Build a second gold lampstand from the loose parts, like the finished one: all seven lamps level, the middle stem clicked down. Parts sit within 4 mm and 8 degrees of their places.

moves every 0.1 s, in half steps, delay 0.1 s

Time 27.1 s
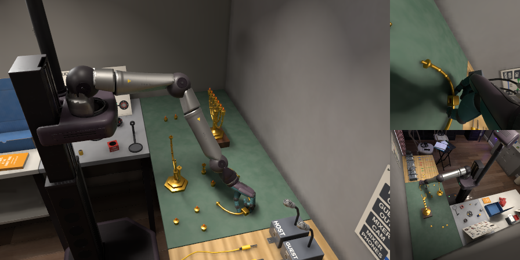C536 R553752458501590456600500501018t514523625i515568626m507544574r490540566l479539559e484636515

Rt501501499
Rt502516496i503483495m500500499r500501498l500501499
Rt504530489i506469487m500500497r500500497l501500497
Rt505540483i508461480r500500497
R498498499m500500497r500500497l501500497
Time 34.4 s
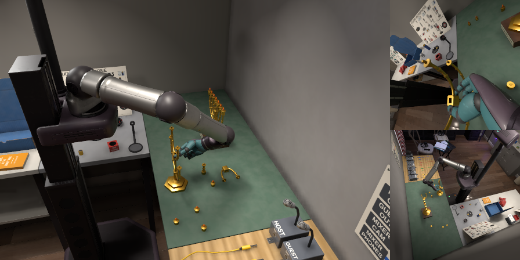C536 R480711499415535460481551584012t514527624i515565625m507545563r490542556l478542551e480623453

R498512499
R497512501
R497512501
R497510501
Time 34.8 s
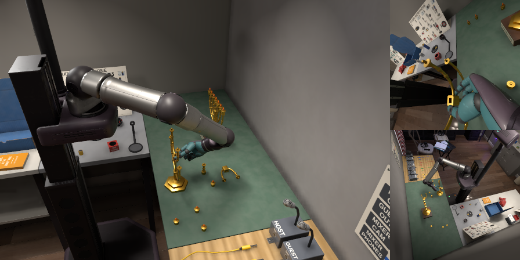C536 R480713499415535460481551584012t514527624i515565625m507545563r490542556l478542551e480625453

R498510499
R498510499e501514503
R498512499e501516503
Re501510503
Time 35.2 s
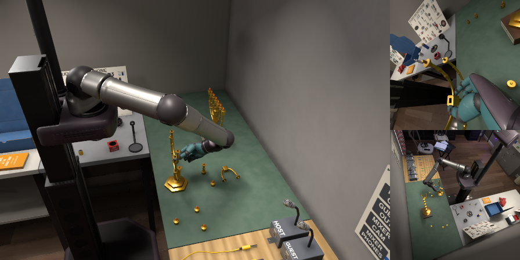C536 R480715499415535460481551584012t514527624i515565625m507545563r490542556l478542551e480627454

hold
hold
hold
R499508502
R499520502501498498500
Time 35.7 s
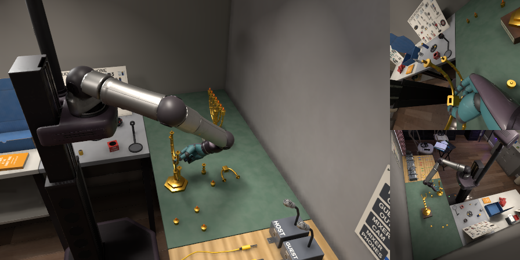C536 R480717499415535460481551584012t514527624i515565625m507545563r490542556l478542551e480628454

R497536501
R498546499
R498548499
R498544499e500540513
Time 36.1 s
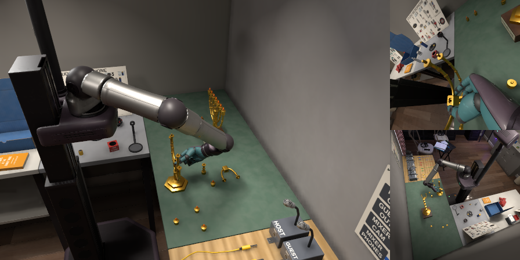C536 R480722499416535459481551584012t514527624i515565625m507545563r490542556l478542551e481631456

R497532501e498532508
R499522502
hold
hold
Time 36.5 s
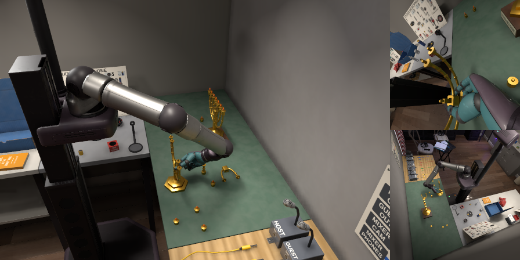C536 R480728499416535459481551584012t514527624i515565625m507545563r490542556l478542551e480637457

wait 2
R498500499t502520494i504479493
Rt500501500i500499500
Rt500498500i500502500
Rt499496500i499504500
Rt500491500i500509500m500499503r500499502l500499501
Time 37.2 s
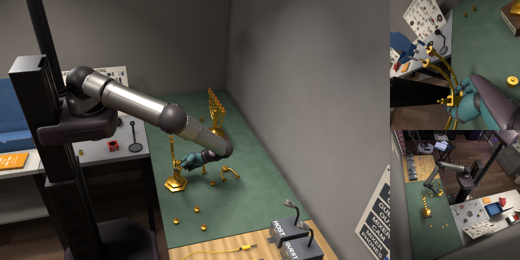C536 R480729499416535459481551584015t514525624i515567626m507545563r490542556l478542551e480637458

Rt500491500i500510500m500499507r500497503l501497503
Rt500492500i500506500m500498507r500499506l501498505
Rt500496500i500501500m499500506
R502498501m499500505r500500503
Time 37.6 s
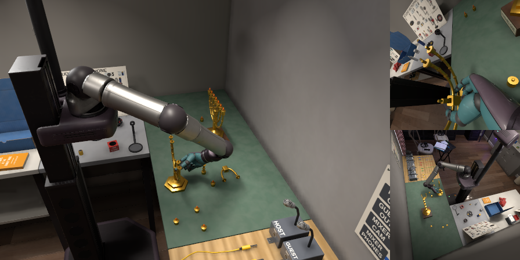C536 R480729499416535459481551584028t515517624i515575625m507543569r490540560l479539554e480637458

R507498504r500500502l500501503
R519496507t500502500m500500503r500500502l500500504
R531494509t500503500r500500502l500500502
R544494511504504497500t500503500r500500502l500500501
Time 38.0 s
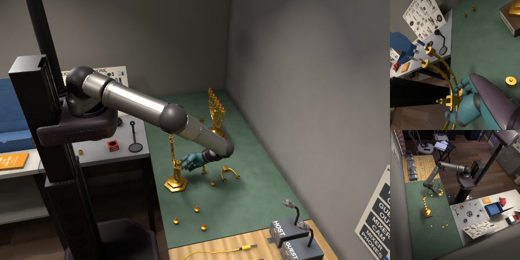C536 R482729499416535459481551584029t515515624i515575626m506543573r490540563l479540558e481638459

R554494514505508496500r500500502l500500501
R558494519506516492500t500505500i500496500
R559492521511524488500t500503500
R557492520513530484500t501515497i502484496m500500498r500500498l501500498
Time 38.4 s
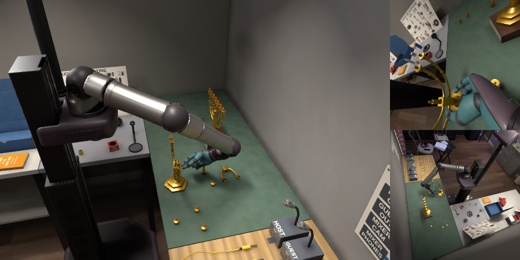C536 R490728502415538464486549586025t515518624i515575626m506543574r490540566l478539560e482640463

R556494522513534480500t500504499i500494499m500501500r499500500l501500500
R556494522513538480500t501514497i501487497m500500498r500500498l501500498
R555496524512538477500t500494502i499508502m500500501r500500501l500500501e483502460
R555496524512538477500t499494502m500500501e481500459
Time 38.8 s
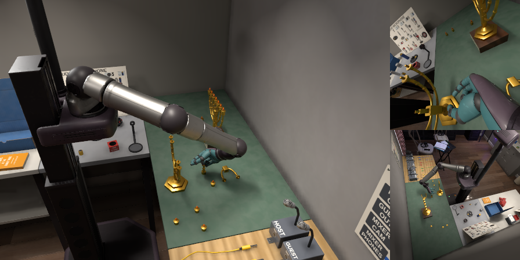C536 R500728506414549483507544590010t516528623i516564624m506543573r490540565l479539559e481639459

R552496525510538476500
R552496525508540475500
R552496525508540475500t500499500
R549502523507540474500
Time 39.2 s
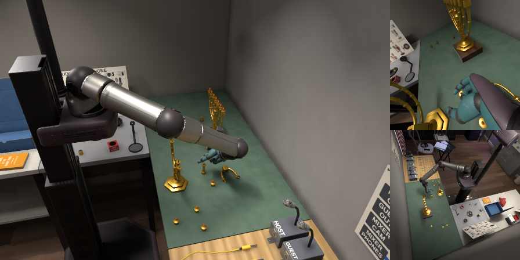C536 R510728512420560505532535588020t515523625i515571625m506543574r490540566l479539560e478639453

R547508522505540473500
R544516520502538474500
R540524518502538474500
R536528517500538473500
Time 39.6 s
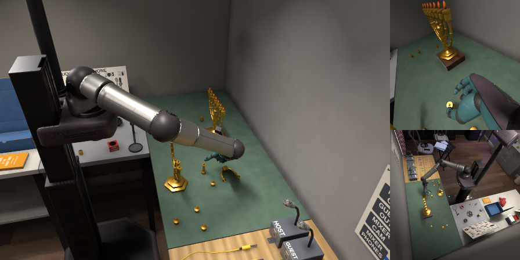C536 R519729516434571524556526579020t515523625i515571625m506543574r490540566l479539560e475638446

R535528516498540474500
R534524513498540474500
R534518513496540473500
R535514511495540475500
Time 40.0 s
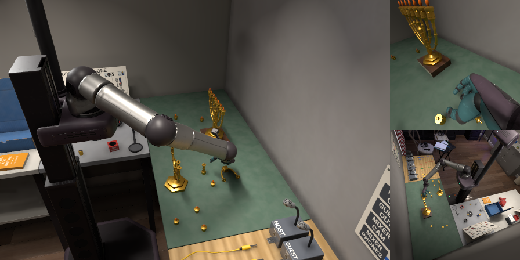C536 R526734520451580536575517564020t515522625i515571625m506543574r490540566l479539560e472638442

R536512514493538474500
R534512513492536476500
R529510513491534478500
R524508510493528483500
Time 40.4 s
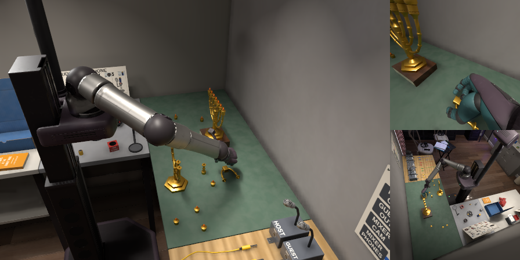C536 R533737522472587542589507545020t515522625i515571625m506543574r490540566l479539560e472636441

R517504506493520487500
R512502504496512491500
hold
hold
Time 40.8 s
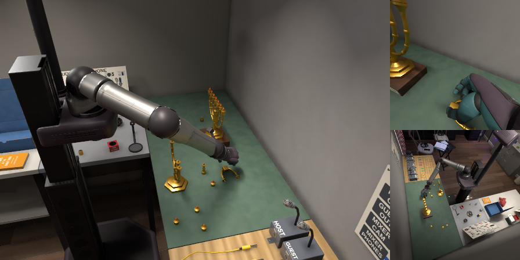C536 R537739523485590541595501532020t515522625i515571625m506543574r490540566l479539560e475632445

hold
hold
R497514501
R499530502502502501500
R499552502
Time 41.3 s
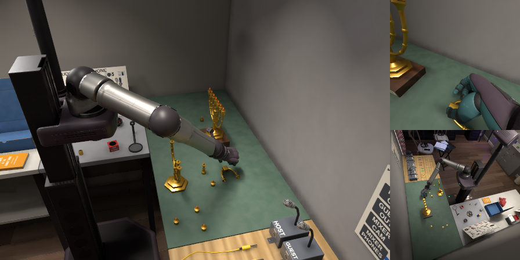C536 R538739523487590541595500531020t515522625i515571625m506543574r490540566l479539560e475632445

R500562500
R498556499
R497540501
R497520501
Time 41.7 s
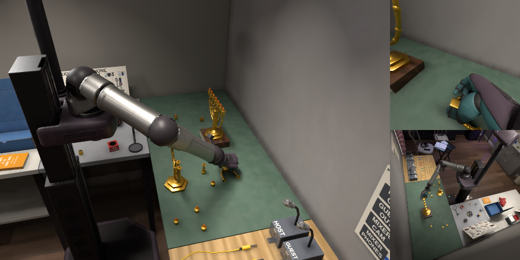C536 R538749523486590542595500531020t515522625i515571625m506543574r490540566l479539560e473643446

hold
hold
Rt500506500i499495500
hold
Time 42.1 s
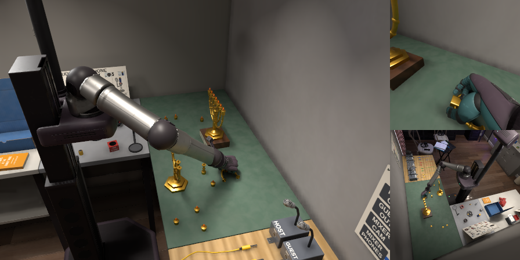C536 R538751524486590542595500530020t515522625i515571625m506543574r490540566l479539560e473646447

Ri500495500
Rt500505500i500494500
Rt500500499i501494500
Rt500499500i501494500
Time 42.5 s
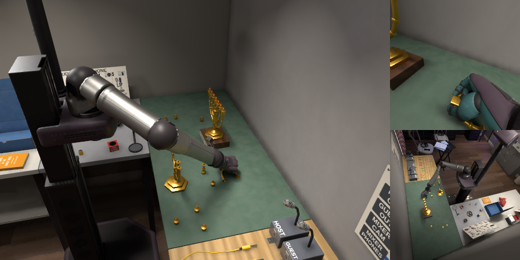C536 R538751524487590542595500530012t515528625i515566626m506543574r490540566l479539560e473646447

Rt501512496i502488496m500500499r500500499l500500499
Rt503527491i504479491m500500497r500500497l500500497
Rt504537485i505471485l501500497
R498494499t504534486m500500497r500500497
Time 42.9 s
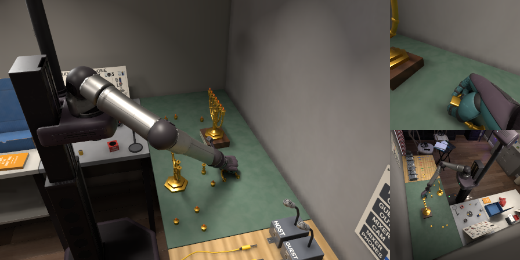C536 R538751524487590542595500530009t515529624i516562625m506544573r490540565l478539559e473646447

R498490499i504470485m500500497r500500497l501501498
R498488499m500500497l501500498
R498486499m500500497r500500497l500500498
R497486501m500500497r500501497l500500498
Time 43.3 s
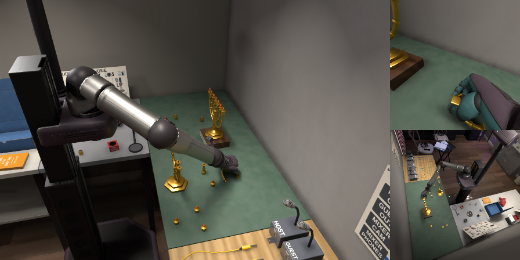C536 R538750523487590542595500530008t515530624i516563625m506544569r490540561l479540555e473644447

R499484502
R499476502m500500497r500501498l500501498
R500470500
R498466499
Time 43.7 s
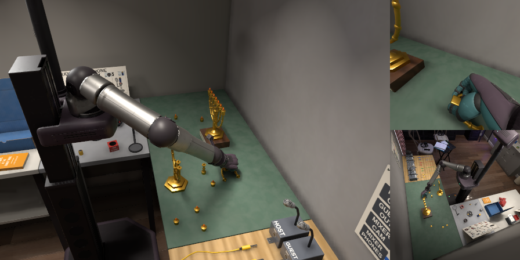C536 R538748524486590542595500530008t515530624i516563625m507544566r490541558l479540553e474642446

R498468499i506470486m500501498r500501499l500501498
R498476499
hold
Rt505532486r499501499
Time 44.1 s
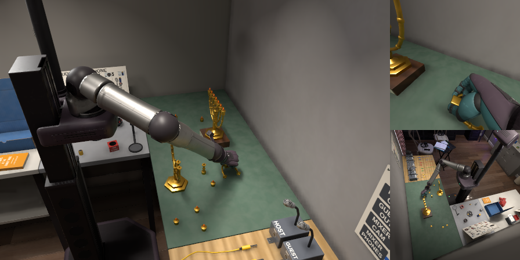C536 R538743523487590542595500530008t515530624i515563625m507545563r490542557l478541551e475637446

hold
hold
R498492499498500499500
R496484500496502498500
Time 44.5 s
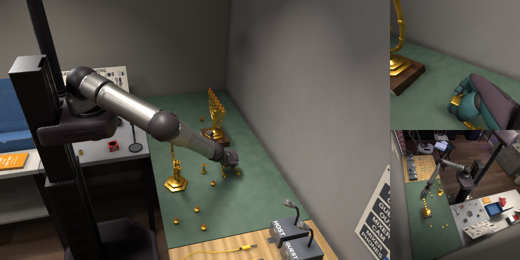C536 R538743523487590542595500530008t516530624i515563625m507545563r490542556l478542551e475636446

R489476499492506498500
R481470497488510496500
R472466493482518495500
R465464489476524494500e549366611
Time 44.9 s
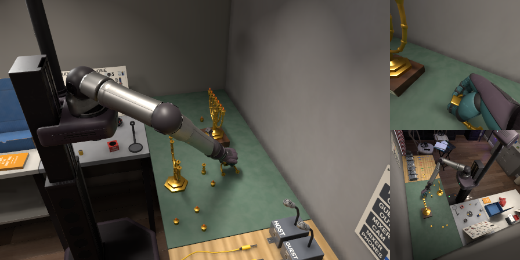C536 R537740523489591539596500528008t516530624i515563625m507545563r490543556l478542551e477628448

R461464484471530496500e546358647
R458464481466534496500e535372669
R456466480466536496500e519390674
R456466480463536497500
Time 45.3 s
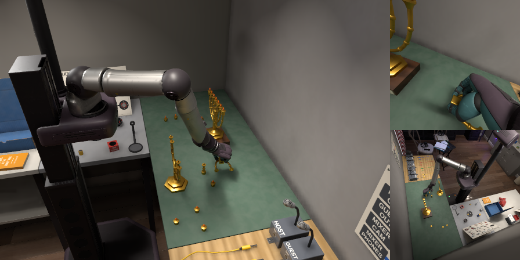C536 R531735521496596527599501512008t516530624i515563625m507545563r490543556l478542551e485607468

R456466480462534499500
R458466481463534501500
R458468481464534504500
R457468483463536506500
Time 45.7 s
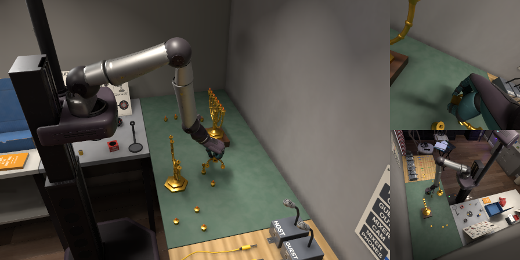C536 R524730517500600508600500492008t516530624i515563625m507545563r490543556l478542551e484593496

R457468483465536507500
R456468484464534509500e444480635
R458470485465534511500
R458472485467534512500
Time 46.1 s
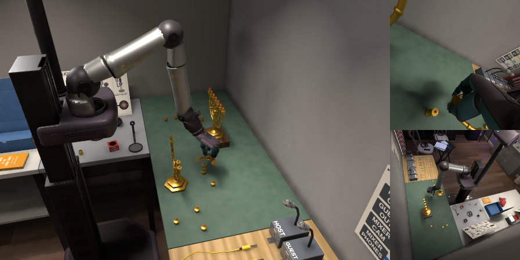C536 R517725513497599488596500472008t516530624i515563625m507545563r490543556l478542551e476586520

R458472485468534515500
R457474483468534518500t502532486
R455474482469536520500
R457476483471536521500
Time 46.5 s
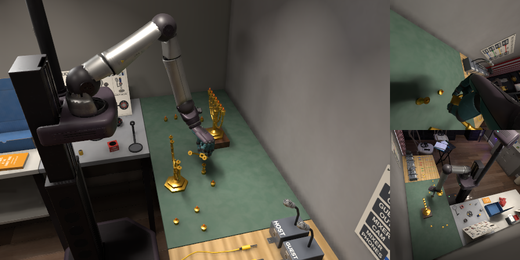C536 R510720510486595471589499453008t516530624i515563625m507545563r490543556l478542551e471584530

R457474483473536522500
R457476483474534525500
R458474481474534525500
R459474479476534526500
